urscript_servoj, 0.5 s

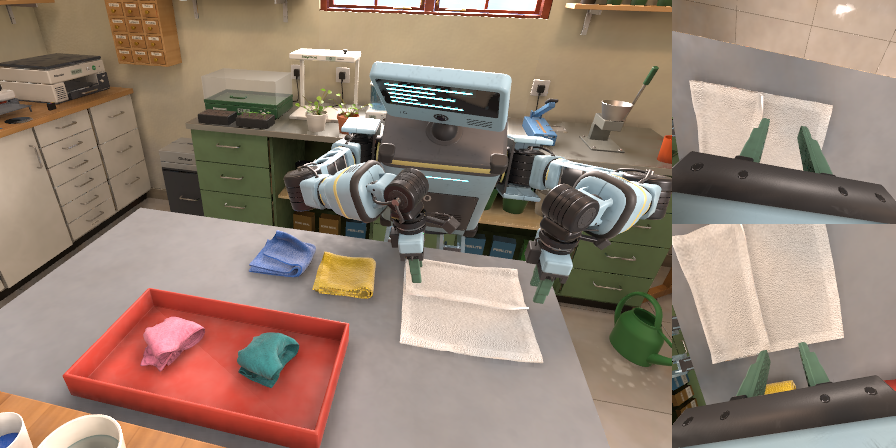R joints 125 18 -72 82 99 -100 -23, 539 -31 925, -11 21 -97, 99 2 -11, 41. L joints 138 39 -90 90 -75 102 -40, 544 224 923, -11 1 -99, 99 -4 -11, 40. Torso joints 285. Base. Camera 1313 -57 1476, -85 -18 -50, -22 98 2
servoj([2.1805, 0.3061, -1.2510, 1.4354, 1.7292, -1.7438, -0.4045]) # right
rq_move(161) # right
servoj([2.4051, 0.6885, -1.5794, 1.5684, -1.3106, 1.7816, -0.7007]) # left
rq_move(162) # left
set_torso([0.285])
set_base([0.000, 0.000, 0.0000])

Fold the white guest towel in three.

servoj([2.1825, 0.2285, -1.2907, 1.2556, 1.6757, -1.7630, -0.5135]) # right
servoj([2.3678, 0.6397, -1.5950, 1.4498, -1.3537, 1.7602, -0.7542]) # left
